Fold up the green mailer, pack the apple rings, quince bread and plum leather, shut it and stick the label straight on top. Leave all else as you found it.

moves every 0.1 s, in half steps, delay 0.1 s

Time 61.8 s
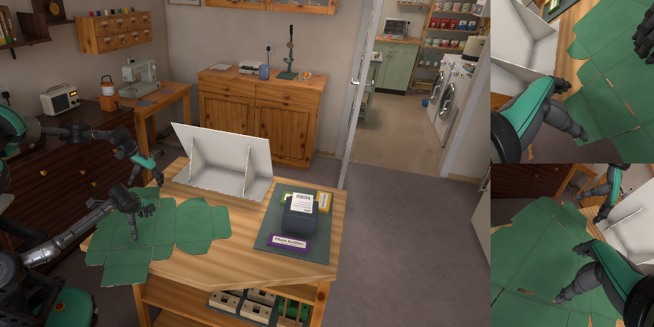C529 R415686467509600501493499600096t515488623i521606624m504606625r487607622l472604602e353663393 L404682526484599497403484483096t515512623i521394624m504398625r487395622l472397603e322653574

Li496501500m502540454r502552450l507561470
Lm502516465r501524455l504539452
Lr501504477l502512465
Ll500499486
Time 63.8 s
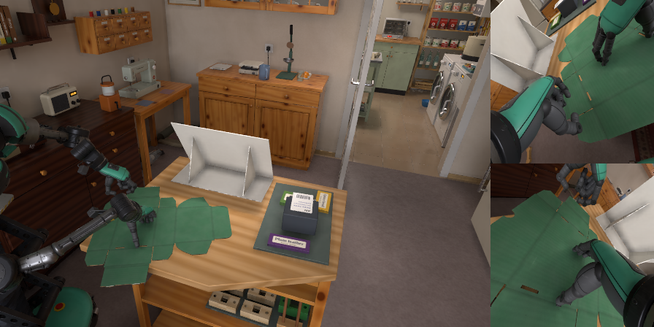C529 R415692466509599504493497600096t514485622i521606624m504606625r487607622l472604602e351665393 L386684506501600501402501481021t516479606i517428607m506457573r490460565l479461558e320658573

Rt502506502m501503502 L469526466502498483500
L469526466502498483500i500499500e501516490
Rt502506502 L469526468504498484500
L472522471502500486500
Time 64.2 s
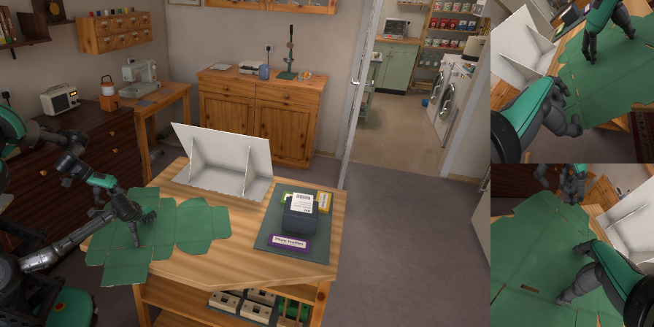C529 R416692466509599504493496600096t515487623i521606624m504606626r487607622l472604602e351665393 L379689498515599503403515480027t516483606i516424608m506456574r490460566l479461559e319663570

Rt502506502 L478518474502500489500
L485516483501498493500
Rm500502500 L491514489500498494500
Rt502506502 L497510494500500497500
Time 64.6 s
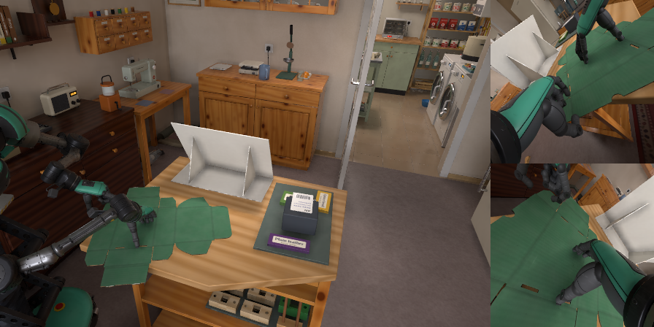C529 R416692466509599504493496600096t515487623i521606624m504606626r487607622l472604602e351665393 L375691493522597505405523480028t516483606i516424608m506456574r490460566l479461559e319666568

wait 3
Rt502506502
hold
L506504503
Rt502506502 L507506501
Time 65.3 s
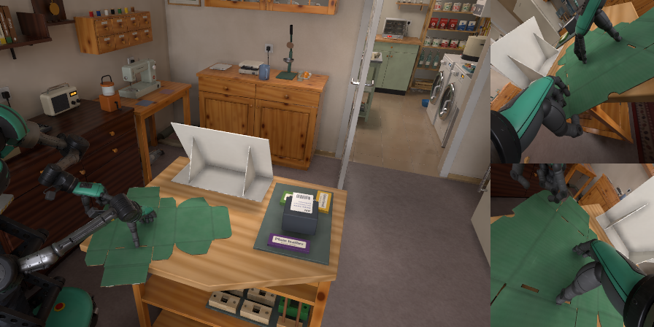C529 R415692466509599504493497600096t515487623i521606624m504607625r487607622l472604602e351665393 L374692492524597505405524480028t516483606i516424608m506456574r490460566l479461559e318667567

L507506501
hold
Rm500502501
hold
R499534501t503506502 L504506501501500499500
R499540501 L503512500501500496500
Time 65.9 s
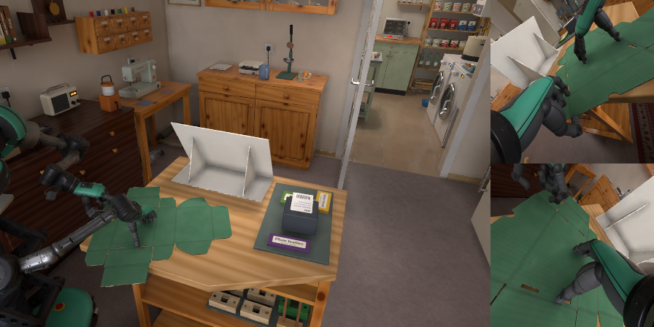C529 R415692466509599504493497600096t515488623i521606624m504607625r487607622l472604602e351665393 L374692492524597505405524480028t516483606i516424608m506456574r490460566l479461559e318666567

R500546500t503507502 L501522499501498490500
R500552500 L501534499502498486500
R500554500 L507540498502498483500
L518532501502500486500
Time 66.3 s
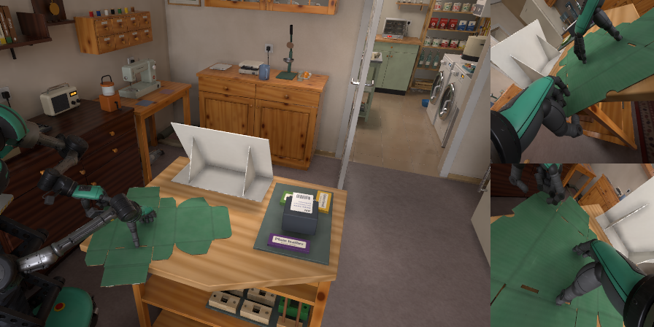C529 R415692466510599504493497600096t515486622i521606624m504605625r487607622l472604602e351665393 L374696492532595507408532480028t516483606i516424608m506456574r490460566l479461559e316669567

L528520502501500493500
Rt504510503m500504501 L537510504
L534498505499500504500
Rt504511503 L526482505498500511500e521482501
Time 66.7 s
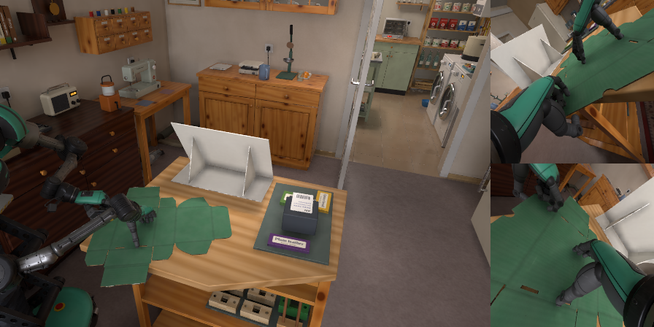C529 R415692466510599504493496600096t514486622i521606624m504605625r487607622l472604602e351666393 L378699492537593508410537480028t516483606i516424608m506456574r490460566l479461559e316669566

Rm500505501 L517474502496500516500
Rt504511504 L514474502498500514500
Rt504512504 L513484501499500510500
hold
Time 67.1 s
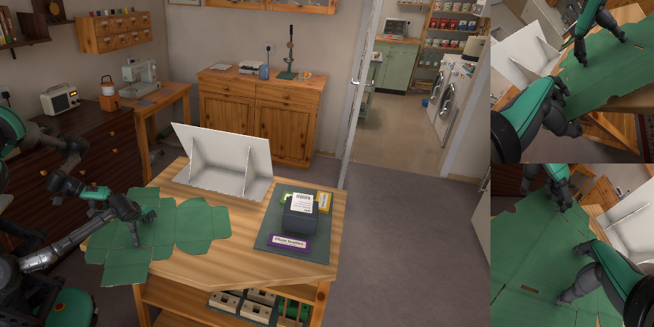C529 R415692466510599504493497600096t515486622i521606624m504606625r487607622l472604602e351666393 L381694493528596506407529479029t516484607i516424608m506456574r490460566l479461559e320666566

Rm500505501 Lt500498499
Rt504512503
Rm500505501 L507502501499500501500
Rt504512504 L510500501
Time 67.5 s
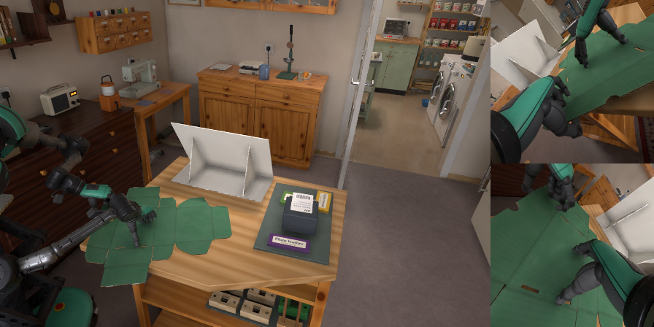C529 R415692466510599504493497600096t515487623i521606624m504606625r487607622l472604602e351666393 L381693493527596506406528479029t516484607i516424608m506456574r490460566l479461559e320666566

L513494501500500500500t500498498
Rt505513504m500505501 L518484498500500497500
L525470496501500496500t500498498
L537462493503502494500
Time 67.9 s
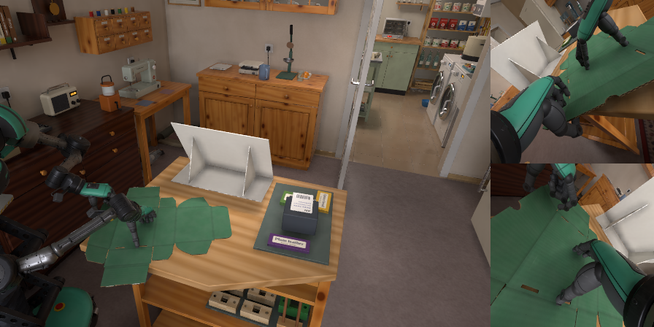C529 R415692466511599504493497600096t515487623i521606624m504606625r487607622l472604602e351666393 L382691492529596506407530479028t516483607i516424608m506456574r490460566l479461559e321666566

R500554500t505513504 L548462496501504493500
Rm500505501 L557470498501506493500
L560482504501506496500t501499499e518478501
L558494505501506499500
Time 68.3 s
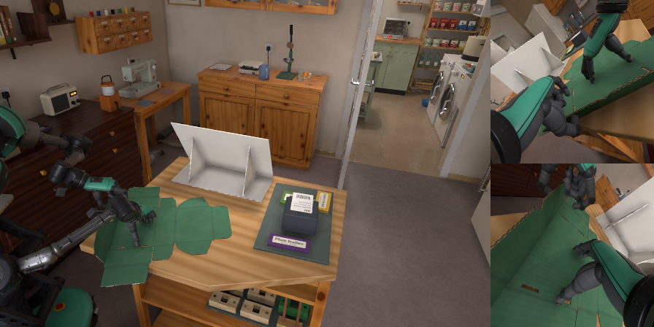C529 R415692466511599504493497600096t515488623i521606624m504607625r487607622l472604602e351666393 L390682491535594507408535483027t516482606i516424608m506456574r490460566l479461559e325663564

L554504507499506501500
L551512507499504504500
L547518508499502507500
L546522507499500510500
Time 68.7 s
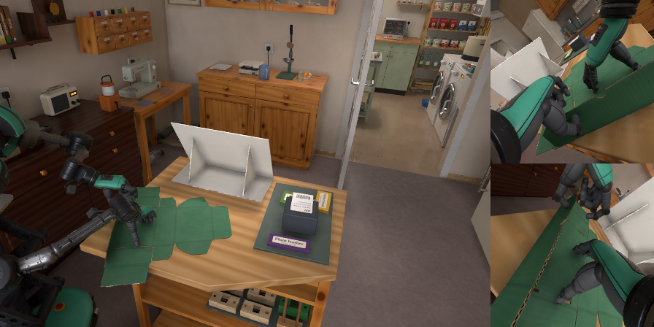C529 R415692466511599504493497600096t515488623i521606624m504607625r487607622l472604602e351666393 L398682492534594506407535486027t516482606i516424608m506456574r490460566l479461559e327661564

L543528507498500511500t500500499
L540534507498500511500
Rt506512503 L537538507497500509500
L534540507499500507500
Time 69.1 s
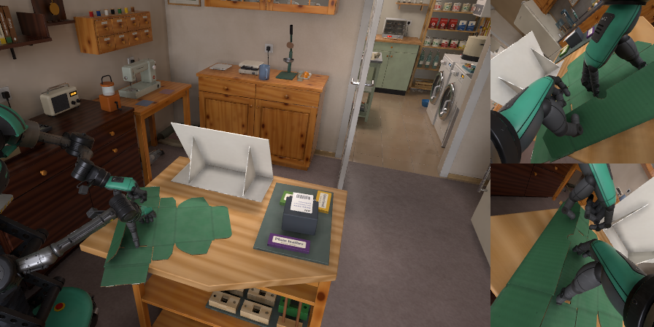C529 R415692466511599504493497600096t515488623i521606624m504607625r487607622l472604602e351666393 L405685493528596504405528486027t517482606i516424608m506456574r490460566l479461559e328661562

Rm502504501 L534548507499500507500
L521540506t501501500e500498500
Rt508512503 L492508503501498499500e496494510
Rm505502501 L463486498503498494500e489494517
